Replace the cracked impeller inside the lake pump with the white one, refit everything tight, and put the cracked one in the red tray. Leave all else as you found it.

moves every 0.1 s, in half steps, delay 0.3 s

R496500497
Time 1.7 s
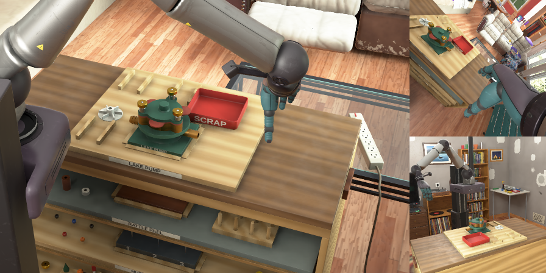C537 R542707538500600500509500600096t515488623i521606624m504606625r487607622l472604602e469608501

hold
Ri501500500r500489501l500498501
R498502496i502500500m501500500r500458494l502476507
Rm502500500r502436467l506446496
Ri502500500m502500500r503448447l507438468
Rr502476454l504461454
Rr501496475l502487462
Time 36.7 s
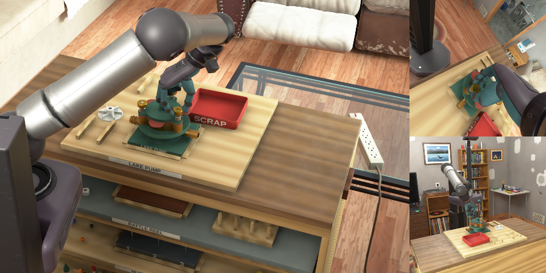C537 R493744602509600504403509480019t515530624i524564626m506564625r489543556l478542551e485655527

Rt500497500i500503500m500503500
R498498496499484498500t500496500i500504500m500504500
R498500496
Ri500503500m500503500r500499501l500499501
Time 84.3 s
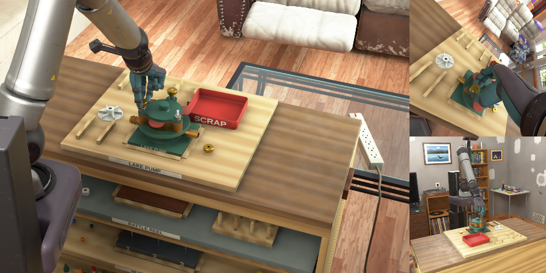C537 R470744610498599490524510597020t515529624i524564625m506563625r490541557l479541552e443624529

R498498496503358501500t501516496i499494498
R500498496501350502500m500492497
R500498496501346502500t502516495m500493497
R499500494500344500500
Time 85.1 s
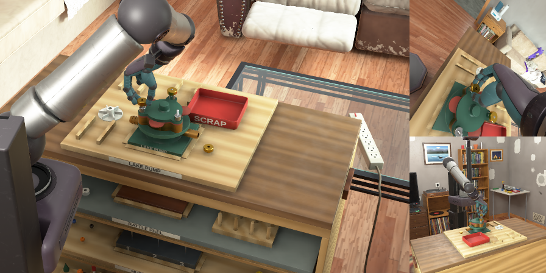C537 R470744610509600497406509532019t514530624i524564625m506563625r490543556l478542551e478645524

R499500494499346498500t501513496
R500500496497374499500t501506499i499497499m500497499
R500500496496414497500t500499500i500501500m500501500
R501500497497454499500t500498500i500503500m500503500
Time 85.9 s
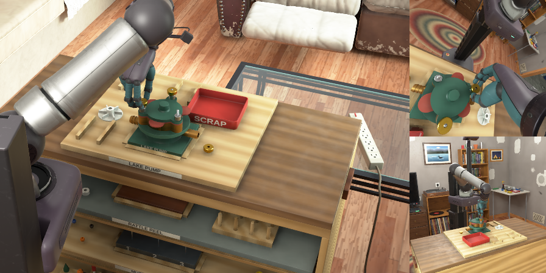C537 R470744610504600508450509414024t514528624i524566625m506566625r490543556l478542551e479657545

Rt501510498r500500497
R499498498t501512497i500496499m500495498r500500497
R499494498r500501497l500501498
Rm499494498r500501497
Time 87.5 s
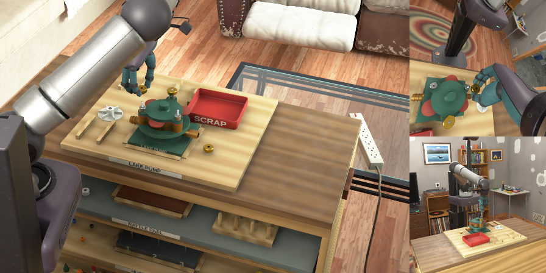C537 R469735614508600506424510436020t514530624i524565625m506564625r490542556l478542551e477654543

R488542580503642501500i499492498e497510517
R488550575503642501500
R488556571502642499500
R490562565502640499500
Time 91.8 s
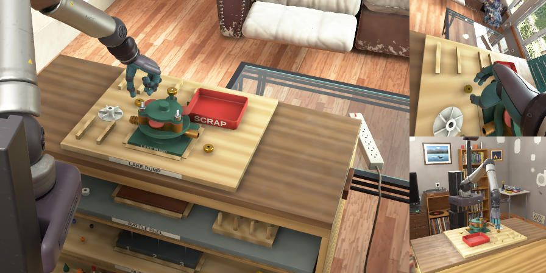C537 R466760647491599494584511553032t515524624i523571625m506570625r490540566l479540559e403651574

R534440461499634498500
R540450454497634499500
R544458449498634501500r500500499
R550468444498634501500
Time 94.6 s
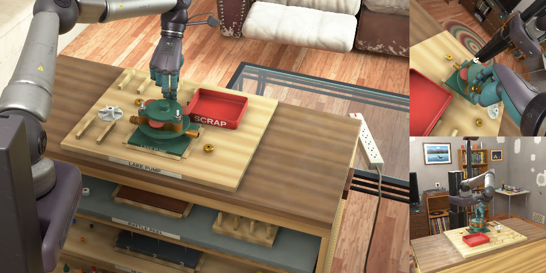C537 R489745626502600510479510403022t516528624i523564625m506566625r490540566l479540559e421674588

R501498497499344498500t499515496m500494498r500500497l500500498
R501498497501342497500i498492498r500500497l500500498
R500498496501342497500i499492498l500500498
R500500496501346497500r500501497l500501498
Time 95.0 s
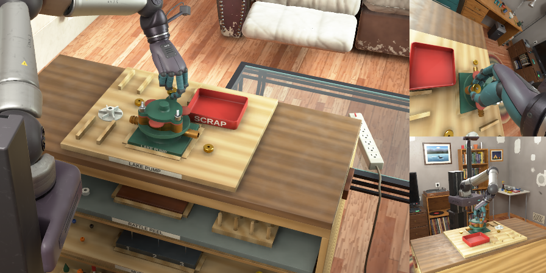C537 R488745626492599508569511428019t517530624i524563625m506565624r490540562l479540555e404665583

R500500496501350497500
R500500496502366499500
R502498495504380498500t498515495r500501499l500501499
R503498496504394498500
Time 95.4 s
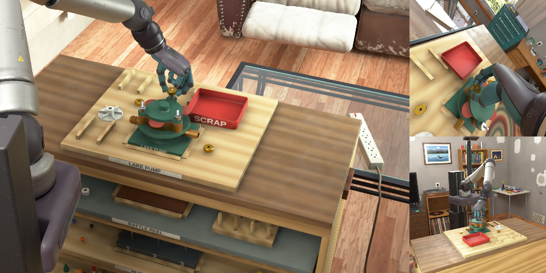C537 R488745626489599499599511507019t516530624i524563625m507565624r490540559l479540553e404647571

R503498496504398498500e659492433
R503498496503398501500r499501499
R503498496503396501500
R503498496503386501500
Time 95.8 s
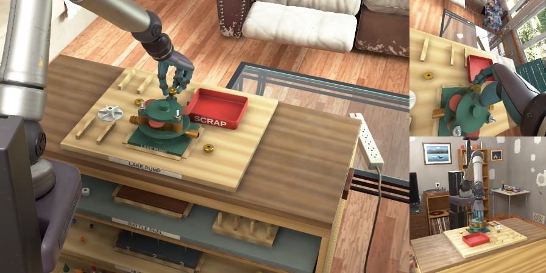C537 R488746626493599492570511570019t516530624i524563625m507565624r490542557l478541552e429632555

R503496496504370503500
R503496496504356503500
R503496496504346503500
R503496496504344503500t501516495i499494498r500501499e597612543
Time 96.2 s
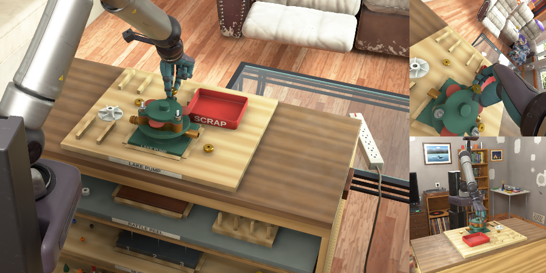C537 R488746626499599489520511597019t514530624i524562625m507565624r490542556l478542551e452633541

R503496496504344503500
R503496496502344504500
R503496496501344502500
R502496495501344502500
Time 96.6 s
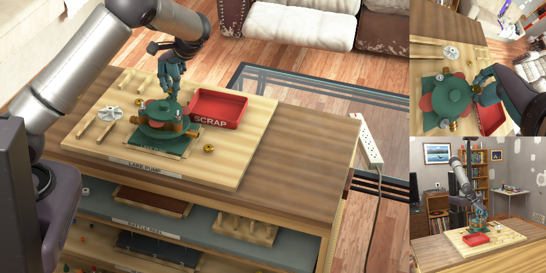C537 R488746625507599491441511580019t515529624i524562625m507564624r490542556l478542551e473645537

R500496496501344502500
R499498494498344501500
R499498494498346501500t498513496
R497496495498374501500t499506499i499496499m500497499e457560584
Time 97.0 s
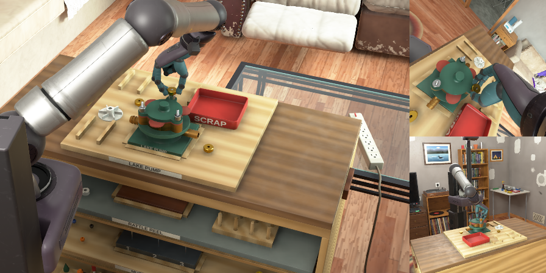C537 R488745625510600500401510506019t517530624i524563625m507565624r490543556l478542551e479659547

R497496495498414501500t501499500i500501500m500501500
R497496495498456501500t501497500i500503500m500503500
R497498495500480500500t500497500i500504500m500504500
hold
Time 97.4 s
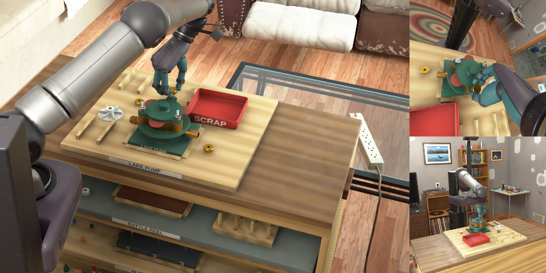C537 R489745626506600507430510429019t516530624i524563625m507565625r490543556l478542551e474667560

Rm501500500
R497500495m500499500
Rt499499500i500501500r500498502l500499502
Rt499498500m499500500r500499504l501497503
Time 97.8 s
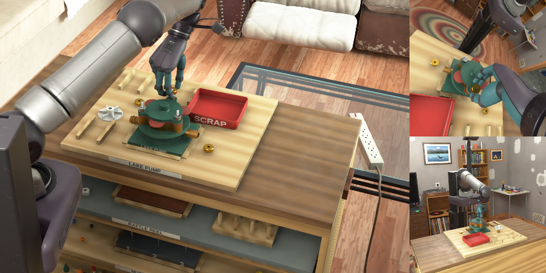C537 R488745626505600508445509417026t517527624i524567625m507569625r490543556l478542551e473667561

Rr500497505l501498505
R496500496i499501500m500501501r500499506l500499503
Rt499499500l500500502
Rr500501504l500500502
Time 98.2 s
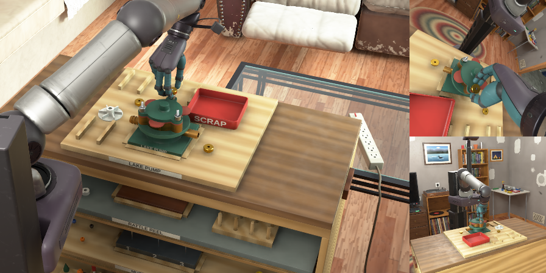C537 R488745626505600508445509417028t516525624i524569625m506568625r490541559l478540553e472667561

Rr500500502
Rr500500502l501500502
Rl501500502
Rr500500501
R497502495500516500500
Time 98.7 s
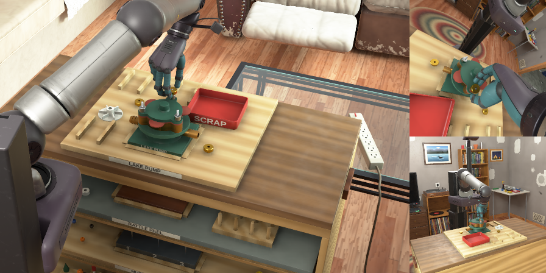C537 R488745626505600508445509417030t515524624i523569625m507569626r490540565l478539558e472667561

R497502495500560500500
R498502496500606500500
R498500496500638500500
R497498499500652500500
R496498500500656500500
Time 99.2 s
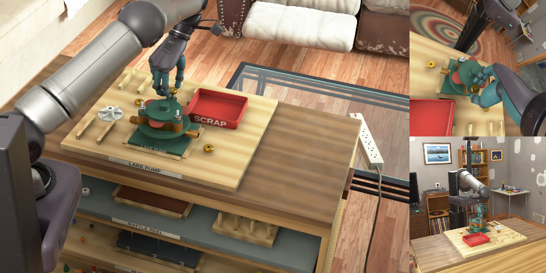C537 R488745626506600507432509427030t515524624i523569625m507569626r490540566l479539559e473667561

R496498500503658501500
R497498499503658501500
R499498498503658501500
R499498498503658501500
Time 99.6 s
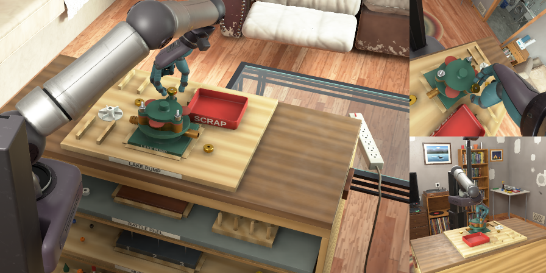C537 R488745626510599499401510501030t515524624i523569625m507569626r490540566l479539559e479662550

R499500498503658501500
R501500497502658499500
R500500496502654499500
R502500495502636499500
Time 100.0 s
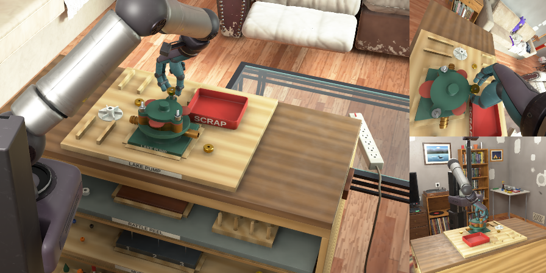C537 R488745626506599492438510578030t515524624i523569625m507569626r490540566l479539559e475648537

R502498495504620498500
R503498496501606497500
R503496496501602497500e353504609
R501496497501600497500
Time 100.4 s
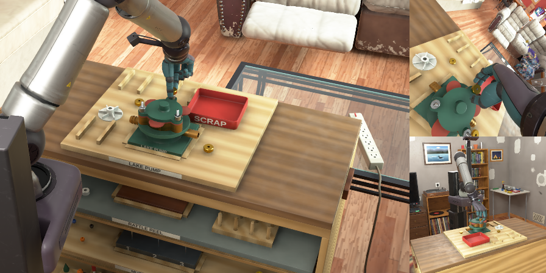C537 R488746626498599489516511598030t515524624i523569625m507569626r490540566l479539559e458634538

R501494497501602497500e346542612
R500496496501612497500
R501496497498622496500
R501494497497636495500
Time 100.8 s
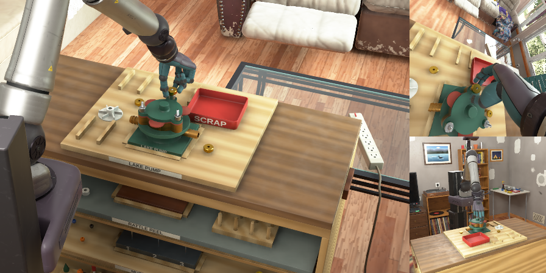C537 R488746626492599492567511573030t515524624i523569625m507569626r490540566l479539559e436631550

R499492498497646495500
R498494496497652495500
R497496495498656496500
R497500495498656496500
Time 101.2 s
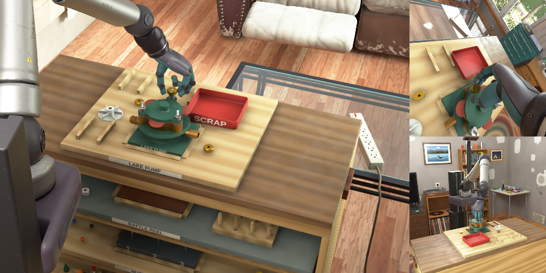C537 R488746625489599499598512513030t515524624i523569625m507569626r490540566l479539559e411640566

R496500493497658499500
R496502493497658499500
R496500491498658501500i500499500m500498500
R496500491498658501500t500504500i500495500m500494500
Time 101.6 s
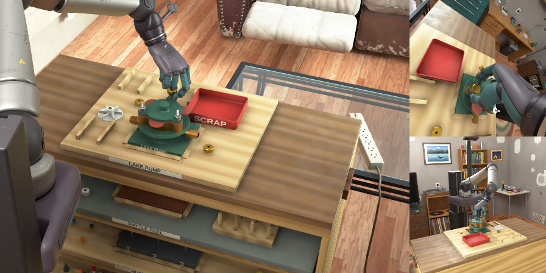C537 R488745626493599508574510433030t515524624i523569625m507569626r490540566l479539559e403659580

R496500491499656503500
R496500491497626504500t500504500i500495500m500498500
R496498493497578504500t500503500i501500500m500500499
R497498495499504503500t500501500i500499500m500497499
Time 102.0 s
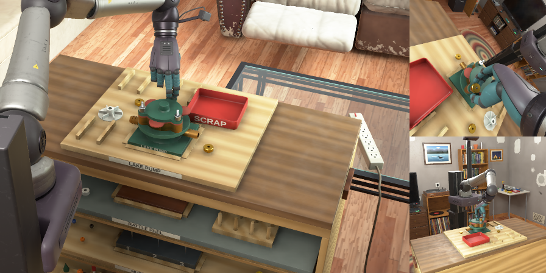C537 R488745626502599510494511401026t515526624i523567625m507567626r490540566l479539559e418671587

R498500496501434502500t501507498i499496499m499494498r500500499l500500499
R500500496503382501500t502513496i499492498m499491497r500500497l500500497
R500500496500356500500t501511497i499494498m500494498l501500497e409494505
R501498497499346498500t500512497i499493498m500494498r500500497
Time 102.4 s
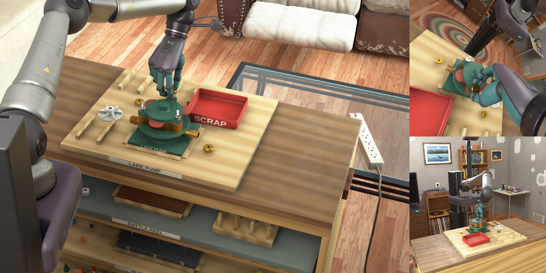C537 R488745626504600508458509410023t515528624i524565626m507565625r490540566l479539559e430674587

R501498497499344498500t499513496m500494498r500500497l501501498
R502498499499342498500t499515496i499492498m500493498l500500498
R502498499499342498500r500500497l500500498
R502498499499342498500r500500497l500500498
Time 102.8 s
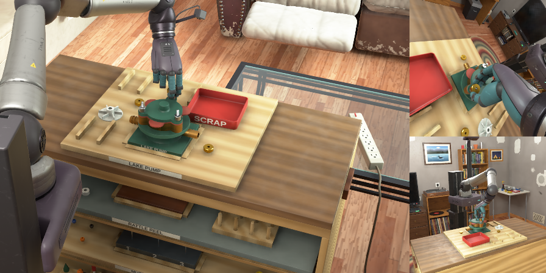C537 R488745626496599509533510406020t516529624i524564625m506563625r490540562l479539556e415669586

R500500500501344497500m500493497l500501498
R500500500502344499500
R499500498502348499500r500501498l500501498
R497500499502356499500
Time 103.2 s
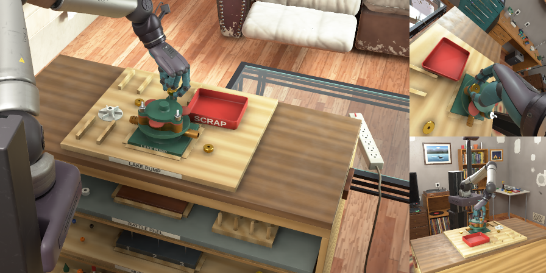C537 R488745626490599503593510466019t516529624i524564625m506563625r490540559l479540553e402656578

R497500499504372498500
R497498499504386498500r499501499l500501499
R497498499504394500500e654488433
R497498499503396501500
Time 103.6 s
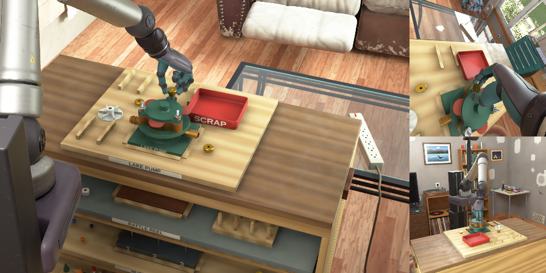C537 R488745626491599494588511547019t516530624i524564625m506563625r490541557l478541551e415637563

R498498496503398501500r500502499
R498498496503390501500
R496498497503374501500e651564458
R496498497504358503500
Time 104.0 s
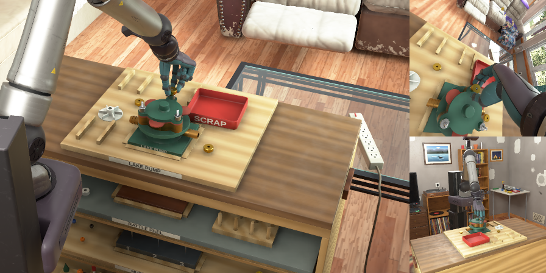C537 R488745626496599490545511588019t515530624i524563625m506564625r490542556l478542551e440631548

R496496497504348503500
R498496496504346503500
R498496496503344501500
R497498495501344502500
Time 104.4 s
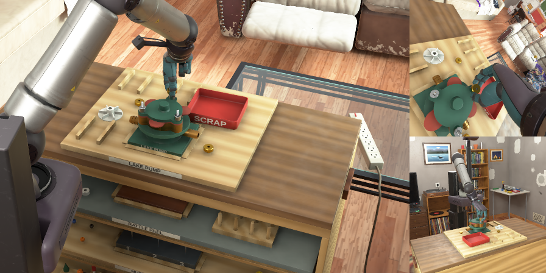C537 R488745626503599489477511597019t515529624i524563625m506563625r490543556l478542550e463637536

R497498495501344502500
R499498494500346500500
R498498492500346500500
R498498492499346498500
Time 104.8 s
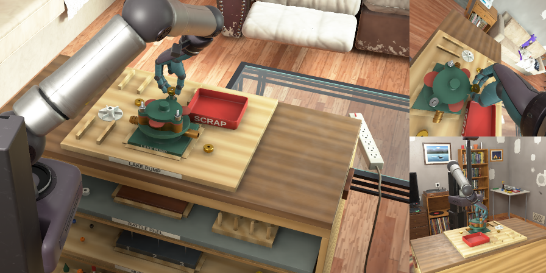C537 R488745626509600496410510543019t516529624i524563625m506563625r490543556l478542550e478652539

R496498493499344498500
R496498493497362499500t500508498i499496499m500496499
R497496495497402499500t501501500i500499500m500499500
R497498495497444499500t501498500i500502500m500502500
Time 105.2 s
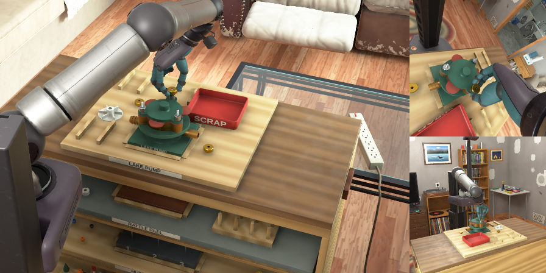C537 R488745626509600504405509470019t515530624i524564625m506564625r490543556l478542550e479664552

Rt500496500i500504500m500504500
R497500495500490500500i500505500m500504500
Rm500503500
Rr500499502l500499501
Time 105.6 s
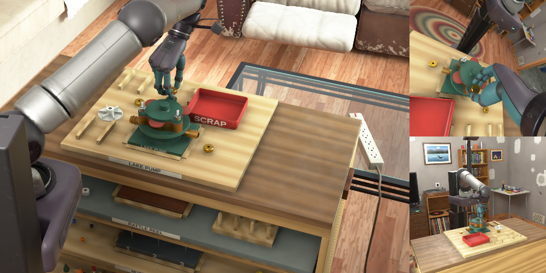C537 R488745625505600507443509418023t516527625i524565626m506565625r490543556l478542550e473667561

Rr500498506l501498505
Ri499500500r500498504l500499504
R497500495t499499500r500497504l501499506
R497500495502524499500r500498504
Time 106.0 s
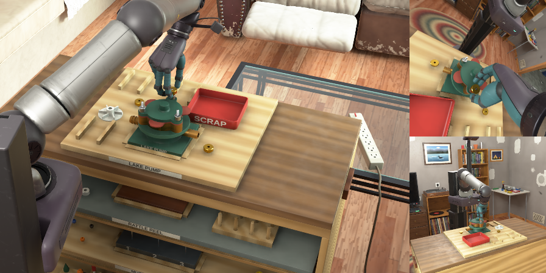C537 R488745625505600507445509417029t516525624i524569626m506569625r490543557l478541551e473667561

R498500496502570499500l501499504e517540507
R498500496502614499500l500500502
R499500498500642500500r500500502l500500502
R497500499501652502500
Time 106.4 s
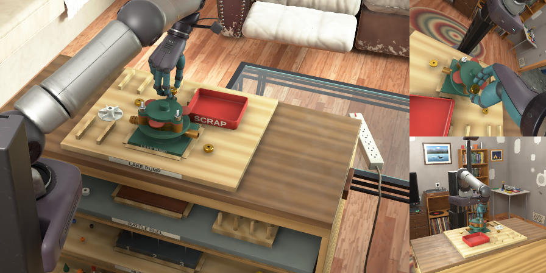C537 R488745625506600507440509420030t515524624i524569626m506569625r490539563l479539557e473667561

R496498500501656502500r500501501
R496498500501658502500r500501501
R497498499501660502500
R497498499503660501500
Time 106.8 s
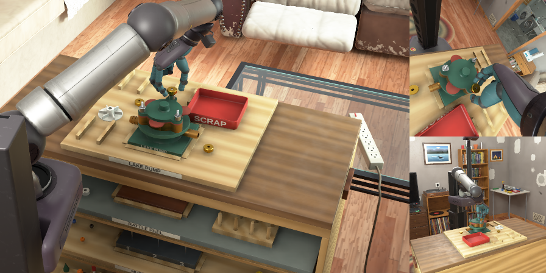C537 R488745626510599502404510473030t515524624i524569626m506569625r490539565l478539560e479664552

R499500498503658501500
R501500497502658499500
R501500497502658499500
R501500497502650499500
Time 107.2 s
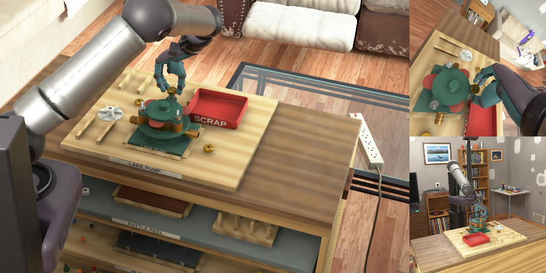C537 R488745626507599493426510566030t515524624i524569626m506569625r490540566l478539560e478651538

R502498495504632498500
R502498495503616496500
R502496495501604497500
R503496496501602497500e351506610
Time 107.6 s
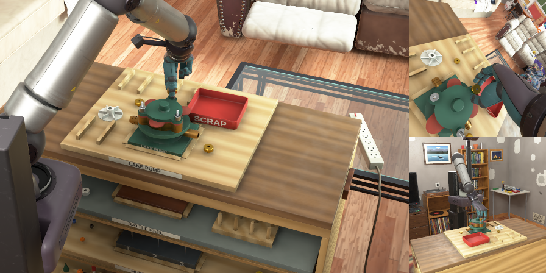C537 R488745626499599489502511599030t515524624i524569626m506569625r490540566l478539560e463637536

R503496496501600497500
R503496496501604497500
R502496495500614496500e338572623
R501494497500624496500
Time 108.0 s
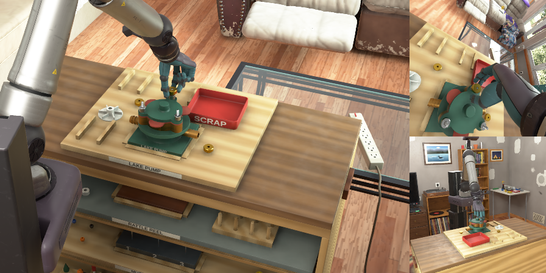C537 R488745625493599491558511580030t515524624i524569626m506569625r490540566l478539560e441631547

R501492497497638495500
R499494498498648496500
R498496496498654496500
R496498497498656496500
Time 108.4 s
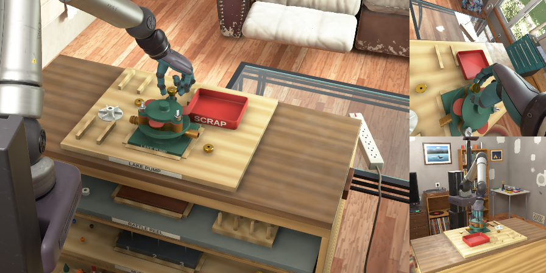C537 R488745625489599497595511529030t515524624i524569626m506569625r490540566l478539560e417637562

R496498496496656497500
R496500493497658499500
R496500493498658501500
R496500491498658501500t500504500i500496500m500496500
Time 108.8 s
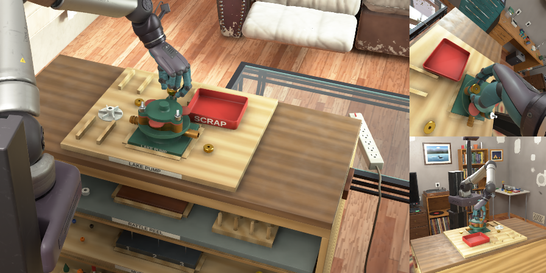C537 R488745626492599506584511447030t515524624i524569626m506569625r490540566l478539560e403654577

R496500491496656502500t500505500i500494500m500495500
R496500491497654504500t500505500i500494500m500495500
R496500491497616504500t500501500i500498500m500499500
R496498493t501505499i500497499m500497499r500500499l500500499
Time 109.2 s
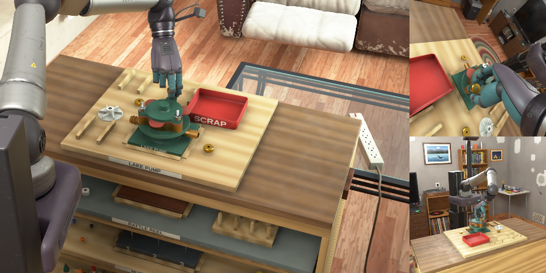C537 R488745626500599511511511401027t515526624i524568626m506568626r490540566l478539560e415668586

R497500495499488503500t502512497i499495498m500494497r500500497l501500497
R498500496501422502500t502515496i499493498m500493497
R498500496502374499500t501510497i499496499m500495498r500500497e428504511
R498498496502354499500t500513496i499493498m500494498r500500497l501500497
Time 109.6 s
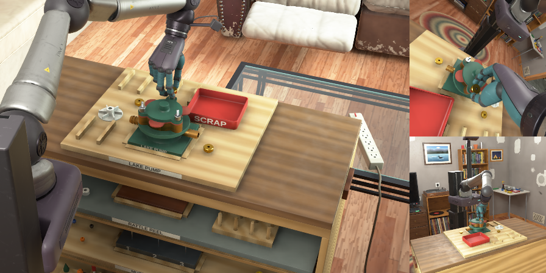C537 R488745625505600508454509412022t515528624i524564626m506565626r490540565l478539559e430673586

R501498497499346498500t499514496m500493498
R501498497499344498500t499516495i499491497m500492497r500500497
R501498497499342498500r500500497l500500498
R501498497499342498500i499492498l500500498
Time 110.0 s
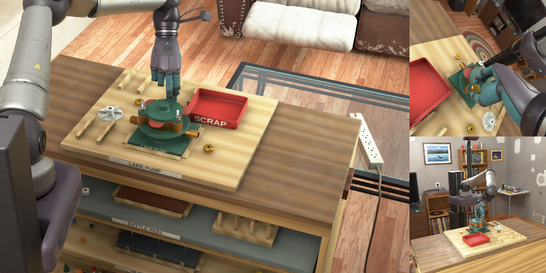C537 R488745626498599510516511402019t517530624i524563625m506564625r490540562l479539556e419670586

R501498497499342498500r500501497l500500498
R499500498501344497500
R499500498501346497500l500501499
R499500498502348499500
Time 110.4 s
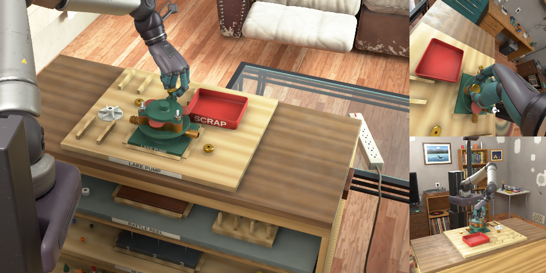C537 R488745626491599505586511450019t516529624i524563625m506564625r490540559l479540553e405657579

R499500498502360499500t499516495r499501499l500501499
R499500498502376499500
R499498498504388498500e657474429
R498498496502394499500r500502499l500501499e651494436
